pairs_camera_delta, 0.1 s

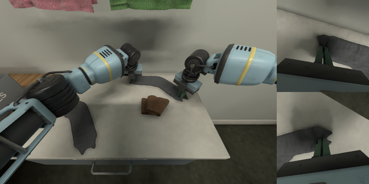R 224 20 555, 0 67 74, 60 59 -53, 3. L -38 -77 641, -1 42 91, 100 -2 2, 5. Base. Head 0 48. Camera 1221, 0 -67 -74

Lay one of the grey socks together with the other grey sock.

R: position x=+0 y=-4 z=-3 grip=+12 | L: position x=+1 y=+3 z=+3 rotation rx=-0.2 ry=+0.1 rz=-0.1 grip=+2 | base forward=+0 left=+0 turn_left=+0.0
